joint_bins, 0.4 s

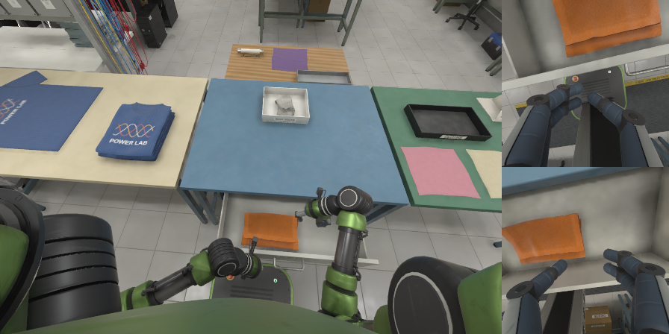R joints 11 -16 127 43 -111 98, 350 -200 841, -2 0 -100, -6 -100 0, 53, tips 0 -35 145, 12 34 146, -12 34 146. L joints -58 -35 131 24 -66 123, 190 22 795, 17 1 -99, -30 -95 -6, 6, tips 0 12 144, 12 -12 146, -12 -12 145. Torso joints 610. Base. Camera 115 7 1602, 51 5 -86, 9 -100 0

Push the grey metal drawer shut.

128 128 128 128 128 128 106 128 128 128 128 128 128 128 128 128 104 131 90 100 177 135 19 128 133 130 128 125 130 128 126 130 128 128 128 128
